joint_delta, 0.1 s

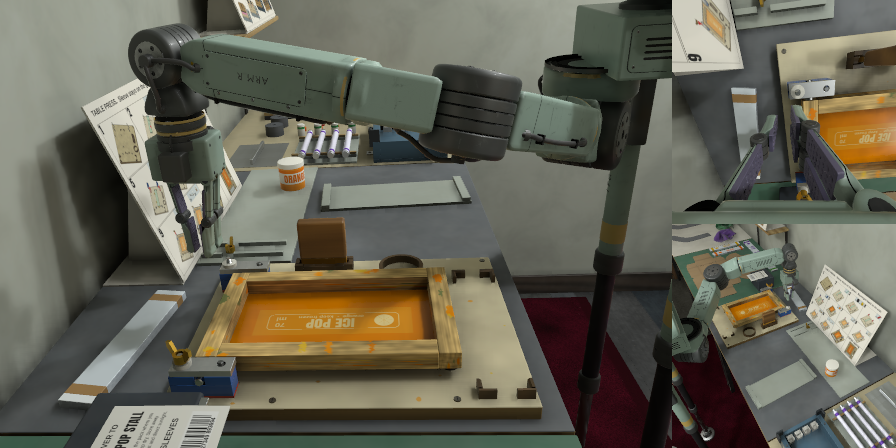R joints -57 107 85 73 75 100 78, 788 195 115, 0 1 -100, -99 10 0, 16. Torso joints 586. Base. Camera 529 888 454, 9 -90 -42, -100 -7 -7

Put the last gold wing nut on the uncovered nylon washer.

R531500502531491488413500 B500500500
